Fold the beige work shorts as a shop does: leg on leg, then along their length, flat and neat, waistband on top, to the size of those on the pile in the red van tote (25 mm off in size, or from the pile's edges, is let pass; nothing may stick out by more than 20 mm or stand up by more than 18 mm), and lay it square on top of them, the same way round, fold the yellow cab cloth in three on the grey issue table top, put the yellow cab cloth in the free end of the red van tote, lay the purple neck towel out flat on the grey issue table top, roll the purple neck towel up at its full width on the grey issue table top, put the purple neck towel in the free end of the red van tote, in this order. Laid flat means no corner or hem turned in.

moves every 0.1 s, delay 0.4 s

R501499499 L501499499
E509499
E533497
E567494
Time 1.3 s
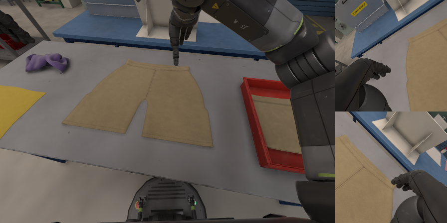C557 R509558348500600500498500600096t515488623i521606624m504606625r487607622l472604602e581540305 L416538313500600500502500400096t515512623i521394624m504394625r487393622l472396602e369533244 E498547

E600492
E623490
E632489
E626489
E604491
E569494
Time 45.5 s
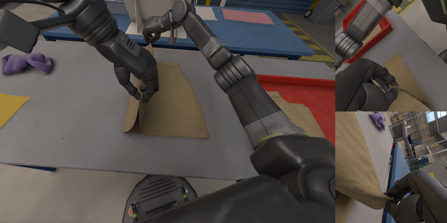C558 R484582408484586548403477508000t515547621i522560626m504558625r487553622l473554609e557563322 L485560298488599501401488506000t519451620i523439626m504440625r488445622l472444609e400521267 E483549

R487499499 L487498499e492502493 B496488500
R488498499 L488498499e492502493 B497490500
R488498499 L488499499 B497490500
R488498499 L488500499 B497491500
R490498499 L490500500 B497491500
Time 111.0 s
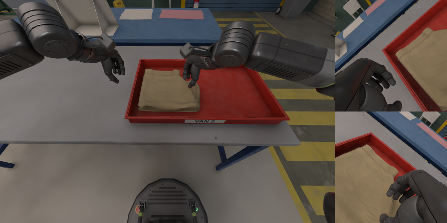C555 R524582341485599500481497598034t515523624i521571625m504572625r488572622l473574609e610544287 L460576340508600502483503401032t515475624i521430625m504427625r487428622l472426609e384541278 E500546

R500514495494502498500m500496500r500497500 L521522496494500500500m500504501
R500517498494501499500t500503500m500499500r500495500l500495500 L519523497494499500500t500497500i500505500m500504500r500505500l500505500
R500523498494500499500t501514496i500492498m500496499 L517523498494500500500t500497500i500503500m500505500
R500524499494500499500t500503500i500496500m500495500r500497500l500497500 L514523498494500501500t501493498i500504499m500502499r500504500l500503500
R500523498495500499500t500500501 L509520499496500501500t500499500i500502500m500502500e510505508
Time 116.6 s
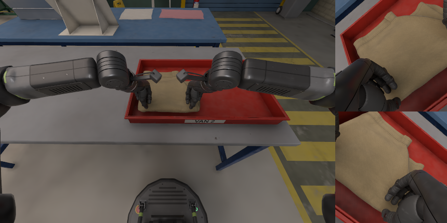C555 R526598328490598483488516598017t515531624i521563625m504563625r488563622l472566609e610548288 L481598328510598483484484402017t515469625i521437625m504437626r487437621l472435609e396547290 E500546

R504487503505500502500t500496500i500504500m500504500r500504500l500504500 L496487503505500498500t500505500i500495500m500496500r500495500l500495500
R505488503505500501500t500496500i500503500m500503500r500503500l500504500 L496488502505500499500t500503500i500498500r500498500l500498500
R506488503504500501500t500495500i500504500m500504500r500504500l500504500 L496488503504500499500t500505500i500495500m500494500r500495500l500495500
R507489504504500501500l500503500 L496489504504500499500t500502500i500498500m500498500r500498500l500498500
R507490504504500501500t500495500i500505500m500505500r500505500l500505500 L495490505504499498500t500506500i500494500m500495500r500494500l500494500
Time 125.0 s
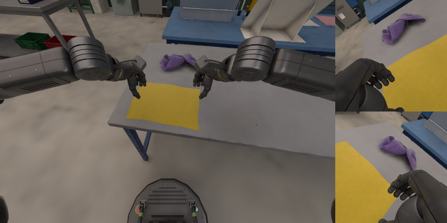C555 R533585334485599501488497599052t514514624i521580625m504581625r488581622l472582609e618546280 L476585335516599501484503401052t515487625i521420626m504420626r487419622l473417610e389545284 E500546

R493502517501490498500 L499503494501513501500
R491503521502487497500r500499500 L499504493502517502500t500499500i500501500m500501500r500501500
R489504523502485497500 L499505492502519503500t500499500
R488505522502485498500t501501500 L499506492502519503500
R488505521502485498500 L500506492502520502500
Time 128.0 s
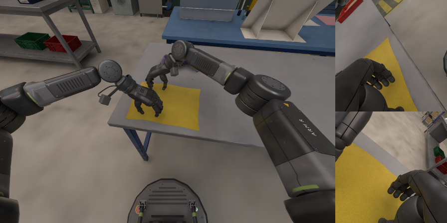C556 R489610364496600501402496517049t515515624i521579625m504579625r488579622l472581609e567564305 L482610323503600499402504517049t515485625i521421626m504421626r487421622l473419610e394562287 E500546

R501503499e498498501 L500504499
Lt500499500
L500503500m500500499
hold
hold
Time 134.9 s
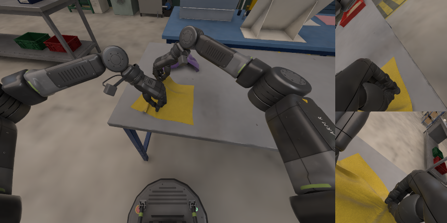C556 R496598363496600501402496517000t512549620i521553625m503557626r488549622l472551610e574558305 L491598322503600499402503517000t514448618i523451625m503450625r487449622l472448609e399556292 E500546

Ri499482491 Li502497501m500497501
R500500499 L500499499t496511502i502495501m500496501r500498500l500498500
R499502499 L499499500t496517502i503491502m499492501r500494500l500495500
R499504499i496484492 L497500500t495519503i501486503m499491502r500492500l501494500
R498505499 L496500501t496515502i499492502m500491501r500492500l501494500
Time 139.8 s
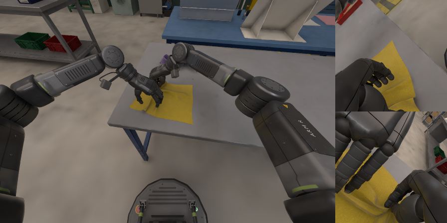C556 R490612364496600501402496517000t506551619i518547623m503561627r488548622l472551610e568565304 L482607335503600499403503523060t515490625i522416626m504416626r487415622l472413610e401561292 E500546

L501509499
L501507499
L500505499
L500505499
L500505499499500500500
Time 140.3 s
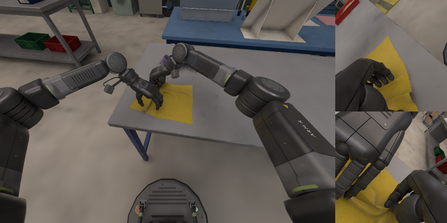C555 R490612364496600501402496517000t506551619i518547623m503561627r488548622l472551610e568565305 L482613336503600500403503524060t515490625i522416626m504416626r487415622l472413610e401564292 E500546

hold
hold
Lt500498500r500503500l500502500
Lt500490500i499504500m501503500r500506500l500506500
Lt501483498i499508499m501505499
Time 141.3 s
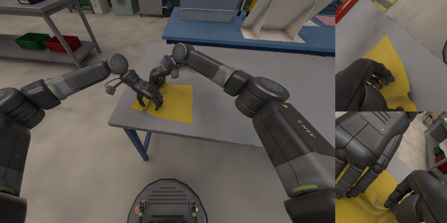C555 R490612364496600501402496517000t506551619i518547623m503561627r488548622l472551610e568565305 L482614336502600500403502523041t515478623i521423625m504420625r487421622l472419610e402564293 E500546

Lt499514503i500496501m500497501r500497500l500497500
Lt499516503i500494501m500496501r500496500l500495500
Lt499515502i501494501
Lt499515502i501495500
Lt500515501i500498500
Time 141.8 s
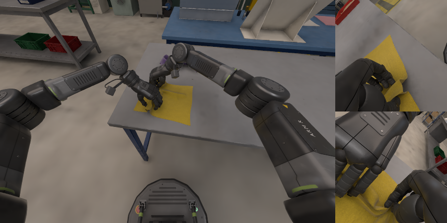C555 R490612364496600501402496517000t506551619i518547623m503561627r488548622l472551610e568565305 L482614336504600500403504524029t516470622i521428625m504425625r487425622l472423610e402565293 E500546

Lt500514501
Lt501504501r500502500l500502500
Lt501492500i500504500m500502500r500505500l500506500
Lt502481497i500509499m500505499
Lt503472493i500513497m500507498
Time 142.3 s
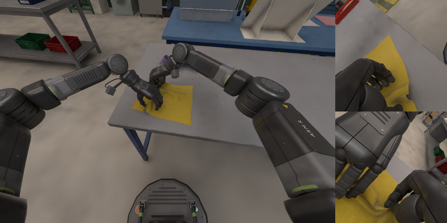C555 R490612364496600501402496517000t506551619i518547623m503561627r488548622l472551610e568565305 L482614336503600500403503524047t514484624i521421625m504422625r487422622l472420610e402564293 E500546

Lt503472492i500514497m500508498r500503500l500503500
Lt501486496i500509498m500506499r500504500l500504500
Lt500501502i500502501m500504501r500506500l500505500
Lt499508505r500506500l500506500
Lt499509504i500498502
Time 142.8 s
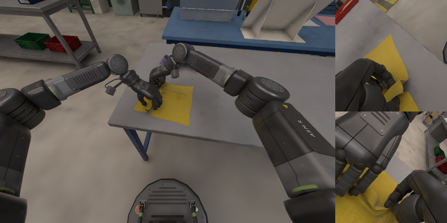C555 R490612364496600501402496517000t506551619i518547623m503561627r488548622l472551610e568565305 L482614336503600500403503524011t517458619i521434623m504430623r487428622l472426610e402564293 E500546

Lt499509503i500496502m500499501r501500500l501500500
Lt499513503i500493502m500497502r500496500l501496500
Lt499515502i500492501m500496501r500494500l500494500
Lt499514502i500492501m500496501
Lt500513502i500494501m500496501
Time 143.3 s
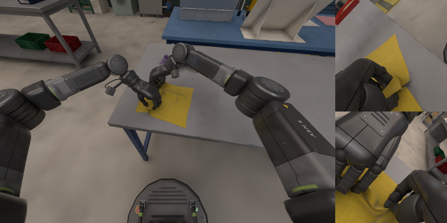C555 R490612364496600501402496517000t506551619i518547623m503561627r488548622l472551610e568565305 L482614336503600500403503524012t516462622i521438624m504434624r487435622l472433610e402565293 E500546

Lt500512502
Lt500512502m500498500
Lt500505501i501500500m500500499r500503500l500502500
Lt501493499i500506499m500503499r500506500l500505500
Lt502482496i500511498m500506499
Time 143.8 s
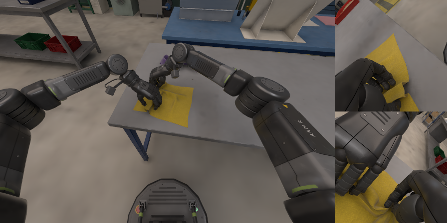C555 R490612364496600501402496517000t506551619i518547623m503561627r488548622l472551610e568565305 L482614336503600500403503524031t515474624i521428626m504429626r487429622l472427610e402564293 E500546

Lt503473491i499515496m500508498
Lt503473490i499515496m500509498r500502500l500502500
Lt501484494m500507499r500503500l500504500
Lt500493498i500506499r500504500
Lr500504500l501505499
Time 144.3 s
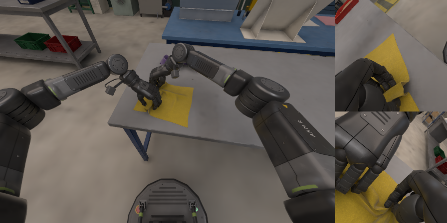C555 R490612364496600501402496517000t506551619i518547623m503561627r488548622l472551610e568565305 L482614336503600500403503524009t517460620i521438623m504434624r487434622l472432610e402564293 E500546

Lt500495499m500503500r500504500l501504499
Lt500494498i500507498l500503500
Lt500495498r500502500l500502500
Lt500496499i500506499r500502500l500502500
Lt500498500i500505499
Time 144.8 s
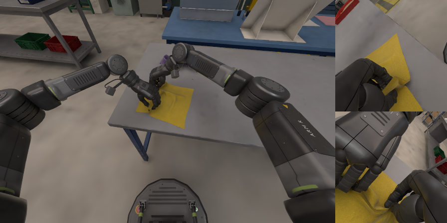C555 R490612364496600501402496517000t506551619i518547623m503561627r488548622l472551610e568565305 L482614336503600500403503524000t517454619i521440623m504439624r487440622l473438609e402565293 E500546

Lt499500501
Lt499501501i500503500m500501500r500501500l500501500
Lt499504502i500501501m500500501
Lt499505502i500499501r500501500l500501500
Li500499500r500502500l500502500
hold
Lt500499500i500501500m500501500
Lt501489496i500506498m500504499
Lt503478490i499513496m500507498
Lt504473486i499515494m500507497r500501500
Lt504473485m501507497l500501500
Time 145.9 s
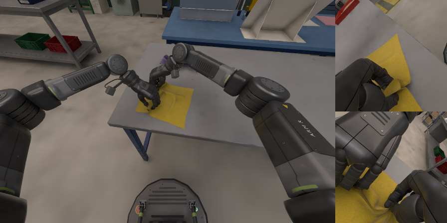C555 R490612364496600501402496517000t506551619i518547623m503561627r488548622l472551610e568565305 L482614336503600500403503524003t516460623i521442624m504441624r487445622l472443609e402565293 E500546

Lt504472485i500516494m501507497r500501500
Lm501508497r500501500l500502500
Lm500508497r500501500
Lt503472485i498517493r500502500
Lm500508497l500501500
hold
Lt504471484m500508496
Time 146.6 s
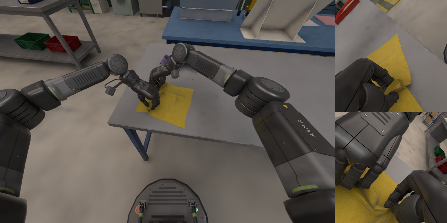C555 R490612364496600501402496517000t506552619i518547623m503561627r488548622l472551610e568565305 L482614336503600500403503523000t516457622i522444624m505444624r487446622l472445609e402564293 E500546

L500502499
R500498499 L500500499
R500497499 L500497498i500518493
R501494499 L501492497
R502492499 L503487495
R502490499500500499500 L504484494m501508497r500501500l500501500
R502489498 L504483493500499501500
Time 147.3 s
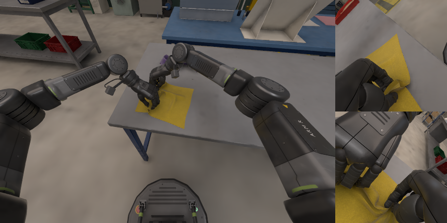C555 R490611364496600501402496517000t506552619i518547623m503561627r488548622l472551610e568565305 L482614336503600499403503524000t515457622i519443625m504445624r487448622l472446609e401564292 E500546

R503488499 L505482493500498501500
R505485499500500499500 L506481492500497501500t505470484e498488501
R506483499e501488502 L508481491500497501500m500508496e498487502
R507480499500500498500 L509480489500497501500i502519492
R509478500 L510479487500497501500m500509496
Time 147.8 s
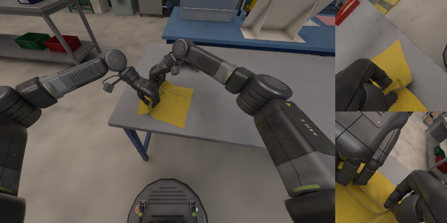C555 R491607364497600500401497517000t506552619i518547623m503561627r488548622l472551610e568563305 L483607333502600500403502523000t514457622i518443625m504445624r487449622l472447609e401561292 E500546

R509479500 L510480487
R509482501500500499500 L508484488500498501500t504470484r500502499l500501500
R507487501 L506490491
L503495494m502510495
hold
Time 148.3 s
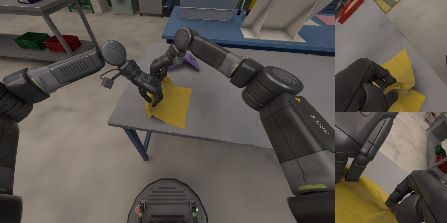C556 R493598363499600500401499517000t506551619i518547622m503560627r488548622l472551610e570557305 L487598329501600500402501518000t514455622i525446625m503445625r487447622l472447609e400555293 E500546

hold
Lr502507497
hold
hold
R504496501 L501497496499501501500
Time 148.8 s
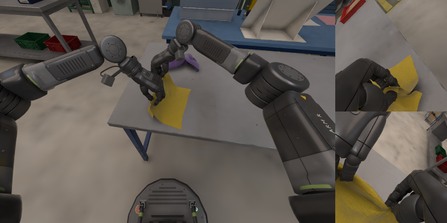C556 R494595363500600499401500517000t506551619i518547622m502560627r488548622l472551610e571555305 L488595328500600501401500516000t514455622i526446625m505444625r487448622l472448609e400554293 E500546

R505492500501501501500 L502493497
R507489498501502502500 L504489498500502502500
R509489496501503503500 L506489498500503503500
R512492495501503503500 L509492497501503504500
R514495494501503504500 L511496496501503504500r500504498
R518499493501503504500 L514499495501503504500
R521500493501503504500 L516500493501504504500
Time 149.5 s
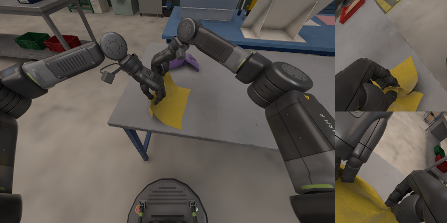C556 R495592362498600500402498518000t506551619i518547622m502560627r488548622l472551610e574555305 L489592328499600501402499518000t514455622i526446625m505444625r488449622l472448609e403552294 E500546

R523501493501503504500e528505490 L518501492501503504500e518493509
R523502493501503504500 L518501492501503504500
R523505493501503505500 L518504493501502505500
R522508494501502505500 L518508493501502505500
R521512494502502505500 L518512493501502505500
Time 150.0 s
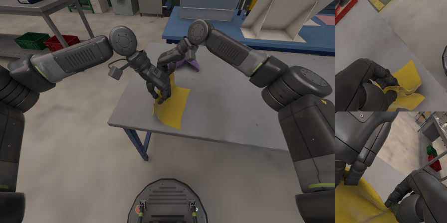C556 R502591359492600502403492523000t506551619i518547623m503560627r488548622l472551610e586557301 L495591326493600502403492523000t514454622i526446625m505444625r487450621l472448609e409549298 E500546

R520515494502502505500 L517514493501502505500
R519516494502502505500 L516516493501502505500
R518515495501501505500 L515516494502501505500
R516515495501501504500 L514515494502501504500
R515514496501500504500 L513514494501501504500
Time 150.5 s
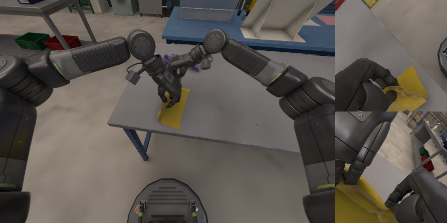C556 R512595356485599504405484527000t506551619i518547623m503560627r488548622l472551610e598562295 L503595323485599504405484527000t514454622i526446625m505444625r487450621l472448609e418548302 E500546

R513514496502500504500 L512514494501500504500e517500505
R513513497502500504500 L512513495501500504500
R512514497502500504500e510510489 L511513496502500504500
R511512497501500504500 L510513496502500504500
R508511497501500504500 L508511496501500503500
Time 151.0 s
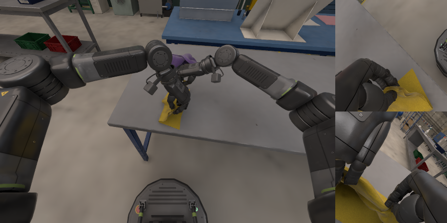C556 R520602354478597506407477528000t506551619i518547623m503560627r488548622l472551610e605569289 L510602321477597507407476528000t514454622i526446625m505444625r487450621l472448609e426549305 E500546

R506509498 L506509496501500502500
hold
L500502498500500501500
hold
hold
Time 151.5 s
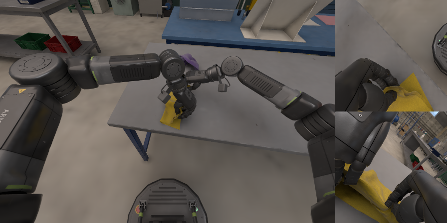C555 R524608352471595508409470527000t506551619i518547622m503560627r488548622l472551610e609573284 L515608320471595509409470528000t514454622i526446625m505444625r487450621l472448609e433549306 E500546

R497494501 L495494500500500499500
R492488502500500498500 L490487501500500498500
R487480503500500496500 L484480503499500496500
R483476503499500495500 L481476504498499495500
R482476504499500495500 L479477505498499494500
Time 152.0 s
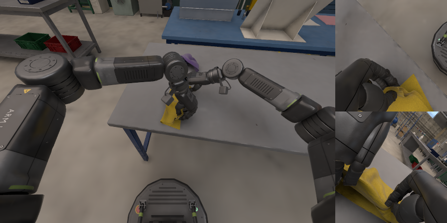C556 R525609352471595508409470527000t506551619i518547622m503560627r488548622l472551610e609573284 L515609320470595509409469527000t514454622i526446625m505444625r487450621l472448609e433549306 E500546

R482479504499500494500 L479479505499500494500
R483484504499500494500 L480485505499500495500
R483487504499500494500 L480488505498500495500e479499493
R484493503499500496500 L480494505498500496500
R484496503499501497500e485491510 L479497505499501497500
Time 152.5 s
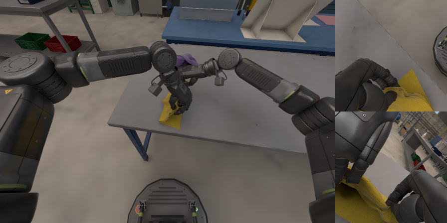C556 R518600354477597507407476527000t506551619i518547623m503560627r488548622l472551610e604567291 L508600322477597507407476527000t514454622i526446625m505444625r487450621l472448609e423548304 E500546

R484499503499501498500 L480500504499501498500
R485499503500502498500 L480500504500502498500
R488500502500502498500 L484501503
R493501501500502499500 L490502502500502499500
R501502499501501501500 L499504499500501501500
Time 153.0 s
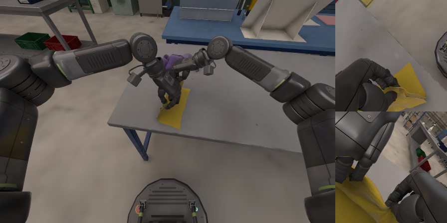C556 R511596356484599504406484529000t506551619i518547623m503560627r488548622l472551610e596562296 L499596325484599505406484529000t514454622i526446625m505444625r487450621l472448609e414549300 E500546

R510504497501501504500 L507505497501501504500
R517506495502501505500 L515507494502501505500
R522509494502501505500 L520508493502501505500
R522510494502500505500 L520509493502500505500
R521510495502500505500 L518510494501500505500
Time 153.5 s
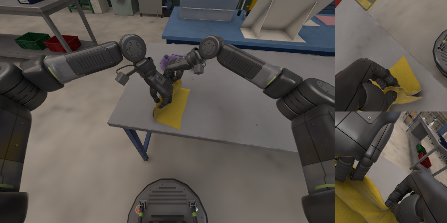C556 R508597357485599505406485531000t506551619i518547623m503560627r488548622l472551610e596562296 L494598326486599505406485531000t514454622i526446625m505444625r487450621l472448609e412550299 E500546

R517510495501500504500 L515510495501500504500
R515510495501501503500 L513510495501500503500
R513510496501500503500 L512510495502500503500
R513511496501500503500 L511511495501500503500
R511513495501500503500e510507490 L511512495501500503500e514500504
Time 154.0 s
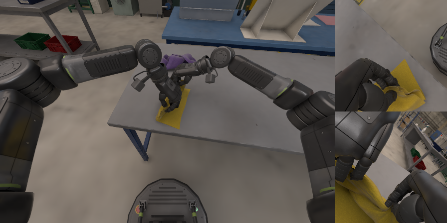C555 R516602354477597508408476531000t506551619i518547623m503560627r488548622l472551610e604568290 L502602324477597508408476532000t514454622i526446625m505444625r487450621l472448609e421550303 E500546

R511512496 L509512496501500502500
R508510496501500502500 L507510497501500502500
R506507498 L504507497
R503504498501500501500 L502504498501500501500
hold
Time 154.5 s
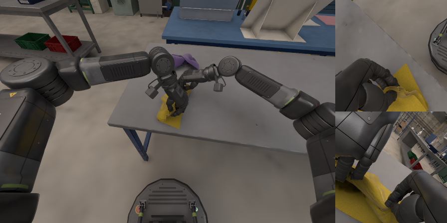C556 R522607353473596509410471532000t506551619i518547623m503560627r488548622l472551610e609572285 L508608322473596509410471532000t514454622i526446625m505444625r487450621l472448609e427550305 E500546

hold
hold
Rt512519490i502490495m502485493r500501500 Lt505475487i494516493m500510496
Rt510507498i502496498m502489495r500504500l500503500 Lt503487495i494509497m499506498r500499500l500497500
Rt509490504i501508502m501496497r500507500l500507500 Lt502504501i496500499m499500499r500493500l499494500
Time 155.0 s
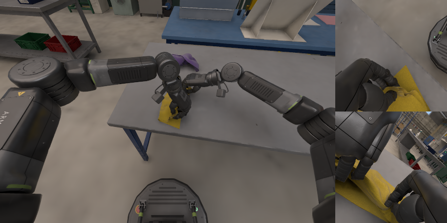C556 R524610352471595510410469532000t506551619i518547623m503560627r488548622l472551610e610573283 L509610322471595510410469532000t514454622i526446625m505444625r487450621l472448609e429551305 E500546

Rt507484505i500512503m500498498r500508500l500509500 Lt502510502i498497500m500498500r500491500l500494500
Rt509482505i500513503m500497497r500507500l501506500 L500498499t503511503m501498500l500494500
Rt509484505i500510502l501503500 Lt502509501i500497500l501496500
R499498499t503492502i499506501m500503500r500505500l500504500 Lt500506500i500496500m500496500r500497501l501495500
R500498499t499498500i500502500 Lt500503500i500497500
